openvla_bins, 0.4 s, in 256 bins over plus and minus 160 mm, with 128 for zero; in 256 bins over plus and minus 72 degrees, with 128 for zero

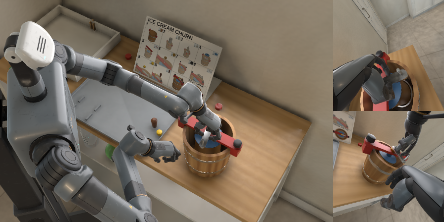R -5 183 1603, 7 59 80, 96 -25 10, 39, tips 17 19 123, 26 75 124, 6 75 124, -13 40 67. L 157 101 1612, -11 62 78, -97 -25 6, 10, tips 17 -27 108, 25 -62 109, 6 -45 63, -13 -42 57. Base. Camera 1572, -2 -61 -79

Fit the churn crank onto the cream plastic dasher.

128 128 128 128 128 128 103 128 128 128 128 128 128 128 128 128 128 128 128 131 129 127 128 124 122 0 128 128 128 128 128 128 128 128 128 128 127 127 128 128 128
